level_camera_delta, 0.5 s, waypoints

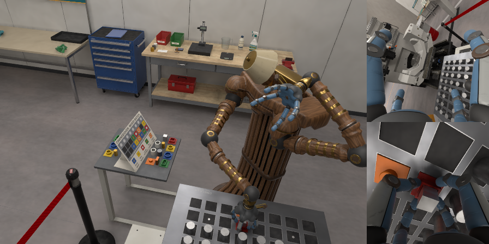R 397 1422 887, 0 100 0, -55 0 -84, 52, tips 0 -35 179, 38 0 179, 0 37 179, -38 0 179. L 427 691 1012, -78 28 -56, -52 22 83, 195, tips 0 110 179, 110 0 179, 0 -110 179, -110 0 179. Base. Camera 2346, 2 61 79, 100 -3 0

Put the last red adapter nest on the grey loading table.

R500497500499500500478t500522490i471500487m500470486r529501487 L500500500501500499500 B500500500
